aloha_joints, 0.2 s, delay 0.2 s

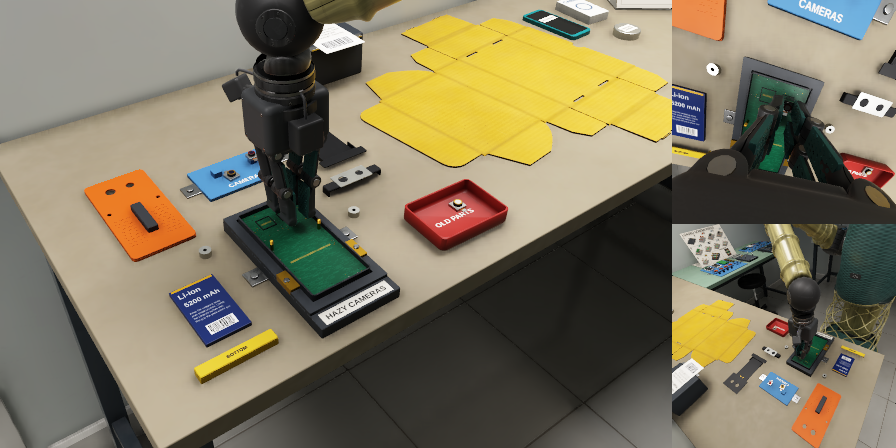R joints 123 10 50 89 -52 -63 51, 774 73 53, 0 -1 -100, 13 -99 1, 13. Torso joints 470. Base. Camera 205 328 536, 67 -37 -64, -48 -88 1
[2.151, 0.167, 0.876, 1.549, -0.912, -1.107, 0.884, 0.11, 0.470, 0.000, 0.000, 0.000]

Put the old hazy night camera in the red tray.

[2.213, 0.258, 0.864, 1.649, -0.921, -1.113, 0.877, 0.00, 0.470, 0.000, 0.000, 0.000]
